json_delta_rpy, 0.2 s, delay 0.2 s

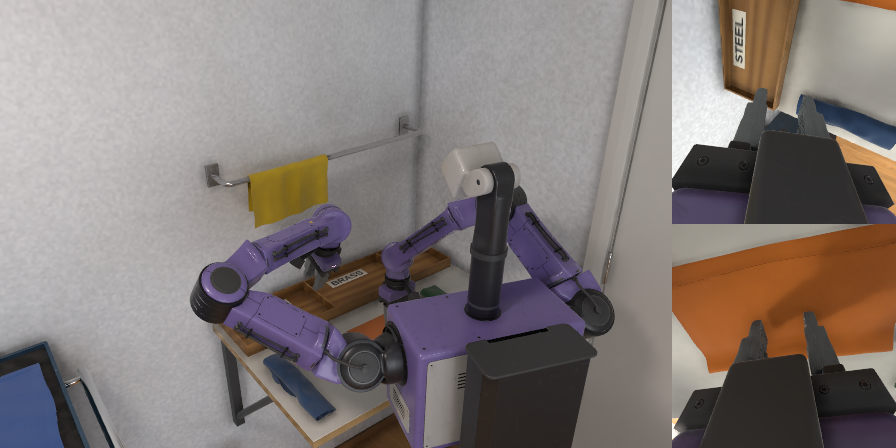R 477 11 27, 0 0 -100, 35 -94 0, 42. L 449 245 231, 40 14 -91, -85 -31 -42, 36. Base. Camera -752 485 1001, 87 -22 -45, -26 -97 -3

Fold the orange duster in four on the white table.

{"right": {"position": {"x": 0.2, "y": -0.1, "z": -2.7}}}
